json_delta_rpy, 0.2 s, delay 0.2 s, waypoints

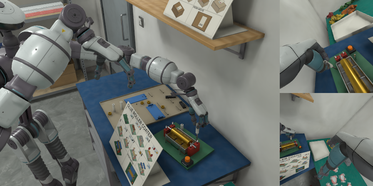R 637 -106 645, 0 0 -100, 100 0 0, 119, tips 21 -14 152, 30 130 154, 6 130 155. L 896 289 166, 0 1 -100, -86 51 0, 8, tips 21 -43 153, 30 -72 154, 6 -72 154. Base. Camera 1058 -808 1118, -34 76 -56, 92 38 -6

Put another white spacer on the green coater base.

{"right": {"position": {"x": -0.2, "y": -0.1, "z": 0.2}, "rotation": {"roll": -0.2, "pitch": -0.1, "yaw": 0.0}}, "left": {"position": {"x": -1.2, "y": 0.5, "z": -11.0}, "rotation": {"roll": -0.4, "pitch": 0.2, "yaw": 0.0}, "grip": 0.00, "thumb": {"thumb_x": 0.0, "thumb_y": -3.5, "thumb_z": -1.0}, "index": {"index_x": -0.3, "index_y": 2.3, "index_z": -0.7}, "middle": {"middle_x": 0.2, "middle_y": 0.8, "middle_z": -0.7}}, "base": {"forward": 0.0, "left": 0.3, "turn_left": 0.0}}
